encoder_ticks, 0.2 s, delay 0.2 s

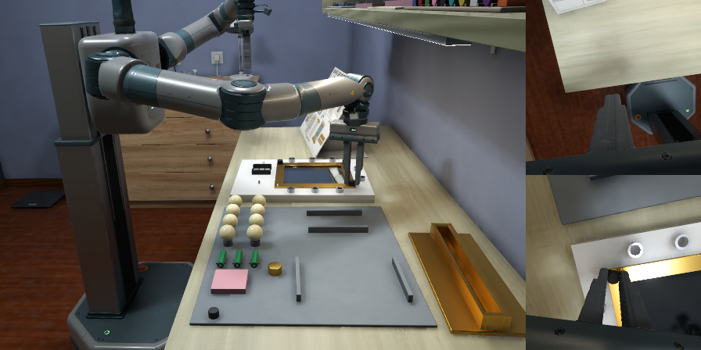R joints 83 31 -83 71 83 -91 -31, 737 -240 47, 0 0 -100, -94 33 0, 18. L joints 120 67 -86 128 -61 106 -114, 403 339 301, 0 0 -100, 0 -100 0, 0. Torso joints 636. Base. Camera 557 -1406 512, -6 93 -36, 100 5 -3
2992,2398,1099,2852,2996,1017,1696,18,3413,2806,1064,3508,1355,3252,756,0,636,0,0,2048

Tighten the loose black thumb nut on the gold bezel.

2980,2398,1124,2855,2979,1003,2399,12,3414,2806,1065,3507,1356,3253,756,0,635,0,0,2048
